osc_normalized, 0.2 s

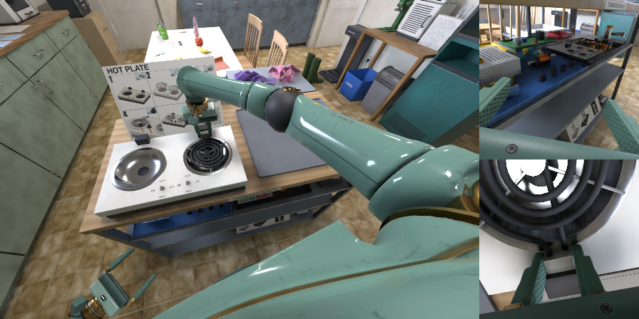R 629 -90 890, 2 0 -100, 17 98 0, 32. L 322 258 684, 49 -86 -13, -87 -47 -16, 110. Base. Head -24 53. Camera 147 -29 1334, 55 -24 -80, -40 -92 0

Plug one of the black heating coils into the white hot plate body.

[-0.001, 0.004, -0.006, 0.006, -0.017, -0.001, 0.08, 0.000, 0.000, 0.000, 0.000, 0.000, 0.000, -1.00, 0.000, 0.000, 0.000, 0.000, 0.000]
